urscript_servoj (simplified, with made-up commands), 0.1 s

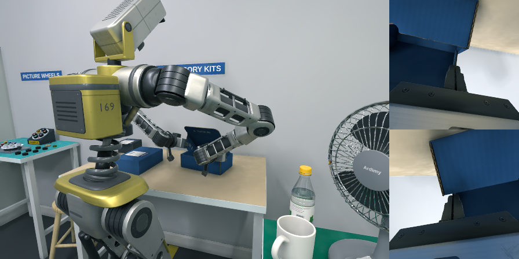R joints 63 41 -117 108 -31 -79 120, 502 -176 100, 98 -2 -21, 1 100 -1, 2. L joints 76 17 -122 105 -6 -85 119, 503 36 121, 94 -5 -34, 6 100 1, 1. Torso joints 430. Base. Camera -439 -567 415, 85 49 -19, 50 -87 -1
right: servoj([1.1034, 0.7206, -2.0458, 1.8811, -0.5454, -1.3732, 2.1028])
right: rq_move(251)
left: servoj([1.3190, 0.2968, -2.1303, 1.8315, -0.1046, -1.4860, 2.0856])
left: rq_move(252)
set_torso([0.430])
set_base([0.000, 0.000, 0.0000])

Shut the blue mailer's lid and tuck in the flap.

right: servoj([1.1050, 0.7256, -2.0452, 1.8835, -0.5454, -1.3685, 2.1094])
right: rq_move(255)
left: servoj([1.3137, 0.2973, -2.1272, 1.8287, -0.1057, -1.4898, 2.0941])
left: rq_move(203)
set_base([0.000, 0.000, 0.0001])
